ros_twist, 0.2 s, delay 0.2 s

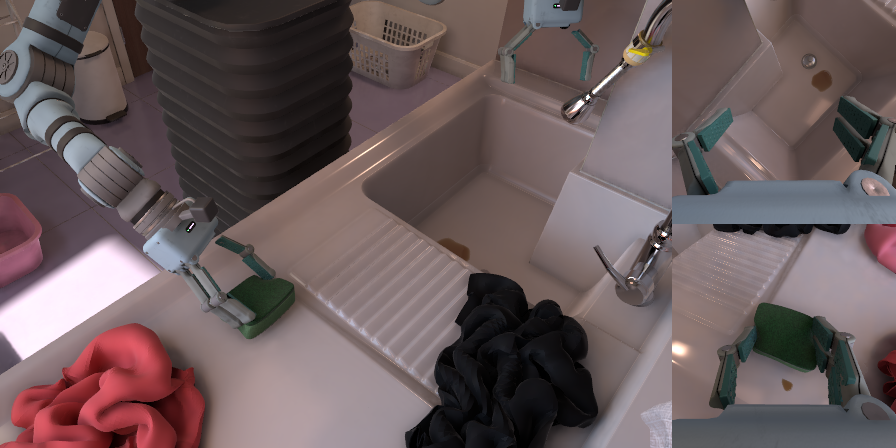R 450 -380 885, 68 30 -67, 41 -91 0, 70. L 540 223 993, 31 -28 -91, -73 -68 -3, 120. Camera 857 -641 1457, -50 53 -69, 73 69 0

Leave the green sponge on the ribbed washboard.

right_twist: {linear: {x: 0.029, y: 0.165, z: 0.066}, angular: {x: -0.01, y: 0.01, z: 0.45}}
right_gripper: {position: 0.067}
left_twist: {linear: {x: -0.001, y: -0.003, z: 0.001}, angular: {x: 0.00, y: 0.00, z: 0.00}}
left_gripper: {position: 0.120}
